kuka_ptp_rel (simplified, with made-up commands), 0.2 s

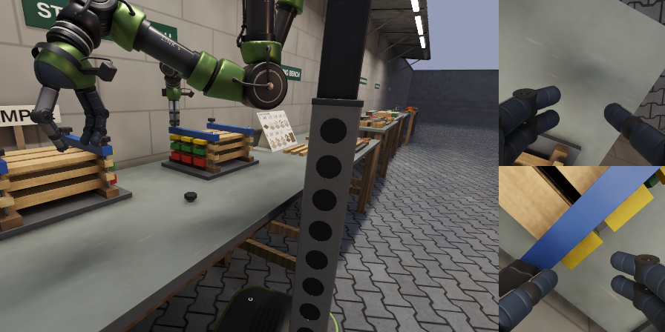R joints -16 10 97 -38 -92 -115, 538 -160 216, 0 -1 -100, -57 82 -1, 45, tips 0 -30 145, 12 33 146, -12 33 147. L joints 40 -11 128 -32 -91 -133, 292 476 260, 0 0 -100, -9 100 0, 37, tips 0 28 145, 12 -26 146, -12 -27 147. Torso joints 816. Base. Camera -139 799 354, 31 -91 -28, -94 -34 4

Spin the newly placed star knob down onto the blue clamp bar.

R: PTP_REL {A1 3.26, A2 0.11, A3 -0.09, A4 4.24, A5 6.09, A6 -9.05}
R: GRIP(46.3)
L: PTP_REL {A1 0.03, A2 -0.41, A3 0.60, A4 0.02, A5 -0.02, A6 -0.04}
L: GRIP(37.5)
SET_base({forward 0.2, left 0.4, turn_left 0.06})
